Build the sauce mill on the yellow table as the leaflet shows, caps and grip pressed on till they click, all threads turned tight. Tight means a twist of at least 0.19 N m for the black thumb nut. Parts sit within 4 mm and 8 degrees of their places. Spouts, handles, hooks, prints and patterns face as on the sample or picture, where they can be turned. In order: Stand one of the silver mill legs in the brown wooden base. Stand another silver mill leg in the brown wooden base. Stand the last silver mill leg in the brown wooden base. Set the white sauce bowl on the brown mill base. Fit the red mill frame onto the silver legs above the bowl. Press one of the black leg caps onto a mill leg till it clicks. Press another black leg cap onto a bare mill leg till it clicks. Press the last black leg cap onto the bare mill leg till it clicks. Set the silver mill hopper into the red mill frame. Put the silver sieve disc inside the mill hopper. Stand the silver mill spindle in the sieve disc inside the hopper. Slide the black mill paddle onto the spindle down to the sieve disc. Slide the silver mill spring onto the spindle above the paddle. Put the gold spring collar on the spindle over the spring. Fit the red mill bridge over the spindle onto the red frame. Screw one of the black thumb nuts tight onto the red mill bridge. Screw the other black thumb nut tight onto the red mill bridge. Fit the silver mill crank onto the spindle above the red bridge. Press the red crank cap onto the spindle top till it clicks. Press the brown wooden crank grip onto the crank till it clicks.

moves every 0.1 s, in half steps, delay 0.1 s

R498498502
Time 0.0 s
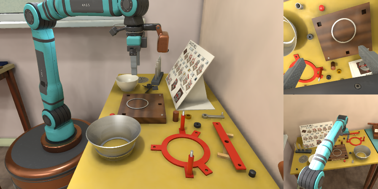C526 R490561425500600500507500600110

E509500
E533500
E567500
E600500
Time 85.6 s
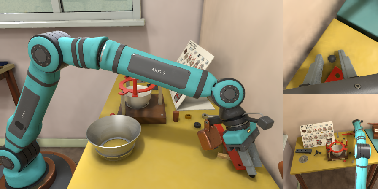C526 R575612343536585461427499432033

hold
hold
R497496500500500500467
hold
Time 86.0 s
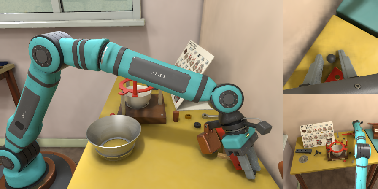C526 R575613343536585461427499432032

hold
hold
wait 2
R494472501
R486446507
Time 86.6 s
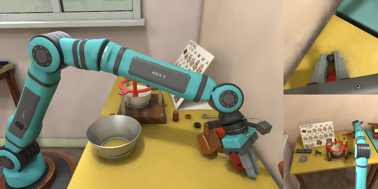C526 R575613343536585461427499432016

R464416525
R438398544
R416388561
R403384570
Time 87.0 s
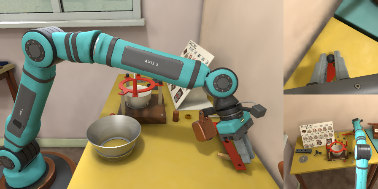C526 R567599349536585461427499432016

R399386572
R398388574
R396388575
R394390578
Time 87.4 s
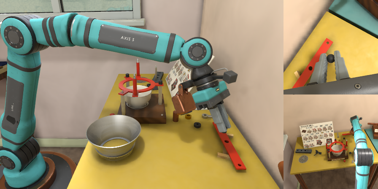C526 R550578362536585460427499432016

R388394579
R387400580
R383406582
R380414585
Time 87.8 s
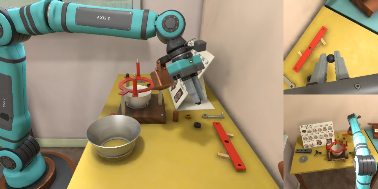C526 R532563375536584460427499432016

R375424589
R372434592
R370448595
R366460597
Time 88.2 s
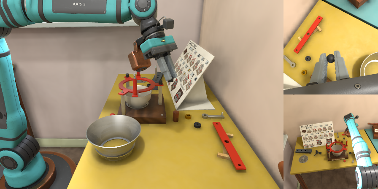C526 R514554388536584460427499432016

R365470598
R363482597503500500500
R365498598
R368520594
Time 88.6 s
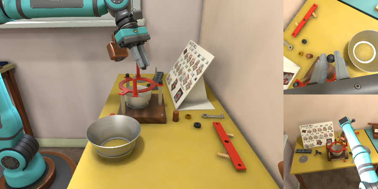C526 R493550404536584461427500432016

R387556581
R412588563
R444596540
R469586521
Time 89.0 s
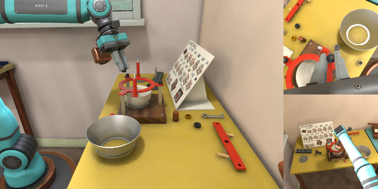C526 R477561416536584461427500432016

R485554509
R493528502
hold
hold
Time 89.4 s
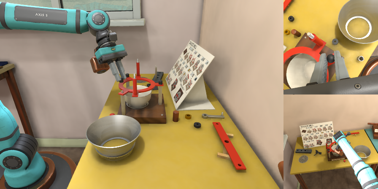C526 R476568417536585461427500432016

hold
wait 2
R499518502498500499500
R499538502
R499550502
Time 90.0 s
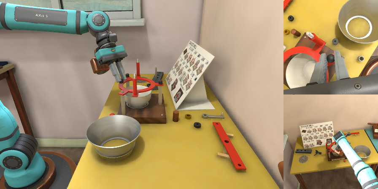C526 R476572417536584461427500432016

R498550499
R498540499
R498532499
R497518500
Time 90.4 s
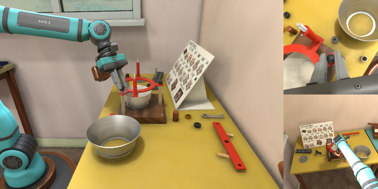C526 R476578417536584461427500432016

hold
R497502500
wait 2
R500514497
R501526496
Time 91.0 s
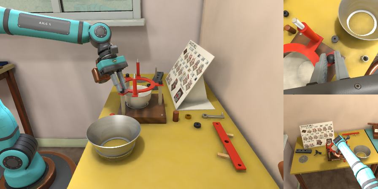C526 R476580417537584461427500432016

R501528496
R500528497
hold
R503526497
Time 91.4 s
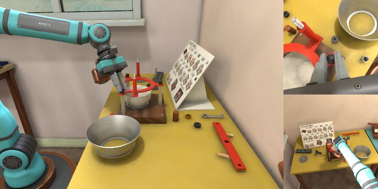C526 R476580417538583460427500432016

R503518497502500504500
R503510497
R503504497
R500500497
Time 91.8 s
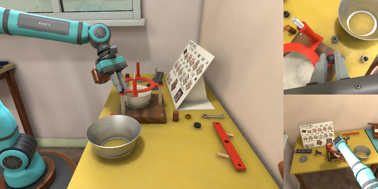C526 R476580417537584460427500432016

R500500497
hold
hold
R497500497500500500513
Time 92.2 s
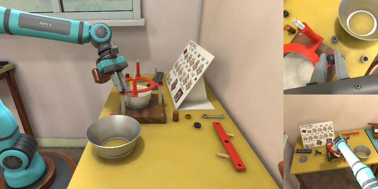C526 R476580417536584460427499432016

hold
hold
R498498499
hold
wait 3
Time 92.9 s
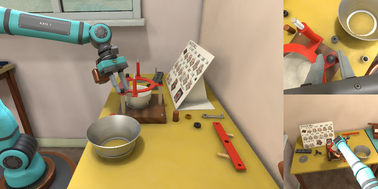C526 R476580417536584460427499432029

hold
R498498499
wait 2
R497470497
R495444491503502503500
R484420463514514509500
R476418428523526516500
R477446397532542528500
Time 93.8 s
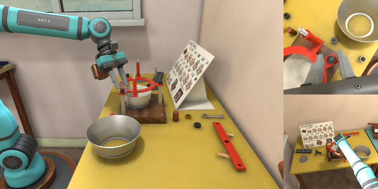C526 R475570412531588463423500436029

R491478381537554537497
R516502379538562544500
R540512382534566549500
R560516389530566554500
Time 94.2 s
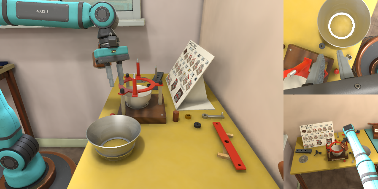C526 R475568396505597475409494458026

R571522394523566556500
R573540403519564556500
R570560413513558554500
R552572435506542541500
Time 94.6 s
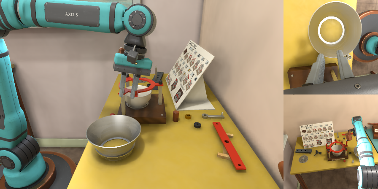C526 R487573378467594496406466493026

R531572460502526526500
R510550480
hold
hold
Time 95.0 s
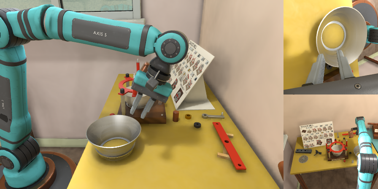C526 R491582373456590501410456503026

hold
R500500500
hold
hold
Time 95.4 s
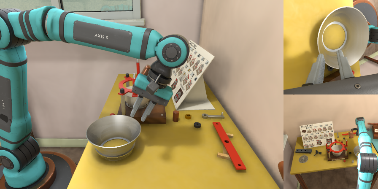C526 R492583373456590501410456503026

R504518500
R510542502502500502500
R510570502
R506582502
R494572502
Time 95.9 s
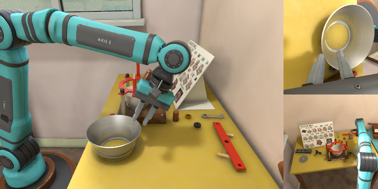C526 R493591373455589502411455503026

R486556500
R486532500
hold
hold
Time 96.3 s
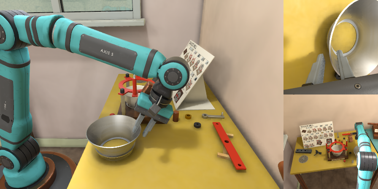C526 R492600373455589502411455503026

hold
R498498500500500500474
hold
hold
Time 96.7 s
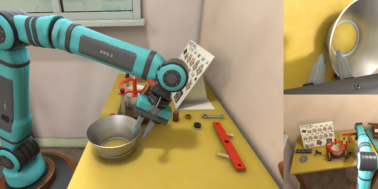C526 R492600374455589502411455503004

hold
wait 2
R496474498
R488448498
R458414501
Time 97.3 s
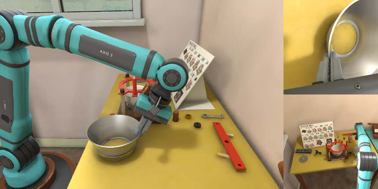C526 R491596373456590502410456503002

R424394502
R398382503
R382380504
R376380504
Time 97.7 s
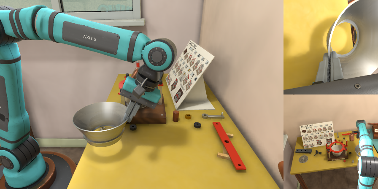C526 R478581374456590502410456503002

R374384506
R374384514500506502500
R383390527500514500500
R408408559498534496500
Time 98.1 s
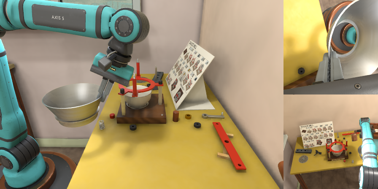C526 R459563376457590503410457505002

R439434590498554494500
R474460613497570494500
R496478625499578496500
R508488629502580499500
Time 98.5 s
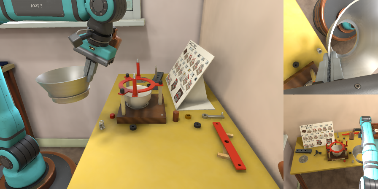C526 R452556392465592515415462537002

R515492631505580502500
R525494631507580505500
R541494626509576508500
R575494605509564510500
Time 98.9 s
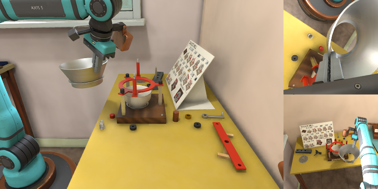C526 R457555415476592533444460572002

R613494577509546508500
R645496542508528506500
R658496518
R659498503
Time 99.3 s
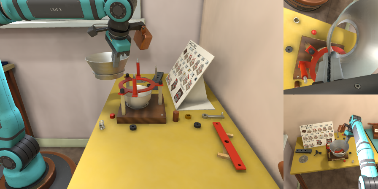C526 R476555422480590538457457579002

R650502498
R616518497
R576530498
R539528499
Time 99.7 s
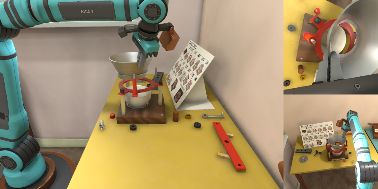C526 R496558422480590539457456579002

hold
hold
hold
R498494499505500503500
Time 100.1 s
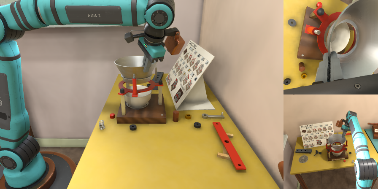C526 R499560422480590539457456579002

R497494501
hold
hold
R496516503
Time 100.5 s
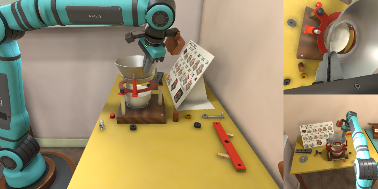C526 R499560422479590539457456579002

R497534505504502502500
R497544505
R497536505
R496522503
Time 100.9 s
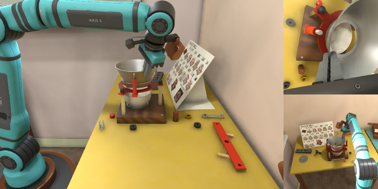C526 R499567422479590540458455579002

hold
hold
hold
R498488499
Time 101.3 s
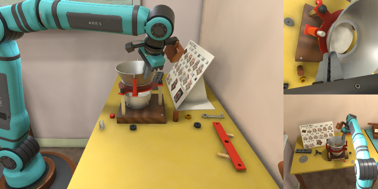C526 R499568423480589541458454578002

R498474499
R497462501
R496456500504500502500
R496466500
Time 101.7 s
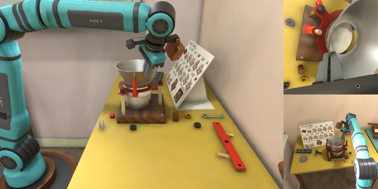C526 R499564423479589540458455579002

R496478498
hold
hold
hold
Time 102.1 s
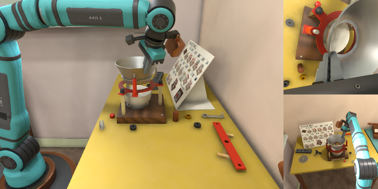C526 R499562423479589540458455579002

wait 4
R496494500
hold
hold
R496510500
R496524500503498499500
R496532500
R496526500
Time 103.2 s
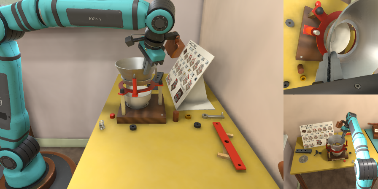C526 R498566423479590539457455579002

R498516499
hold
hold
hold
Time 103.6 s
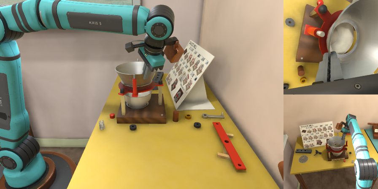C526 R499568422479590540457455579002

R496494500
hold
R496502500
R497518501
R497524501
R497518501
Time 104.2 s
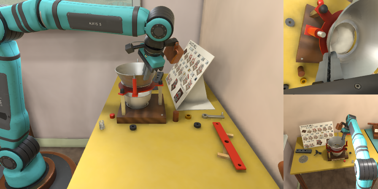C526 R498570423480590539457456579002

hold
hold
hold
R498496499
R497498501500500500512
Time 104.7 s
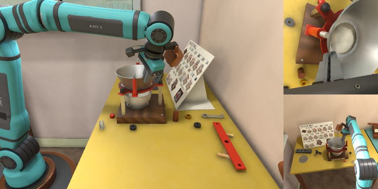C526 R499572423479589540457455579002

hold
R496498500
R496498498500500500500
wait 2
R497496501
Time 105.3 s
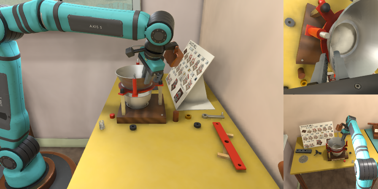C526 R498572423479590539457455579014

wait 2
R501474489
R506448481
R509410484
R506388501498500499524
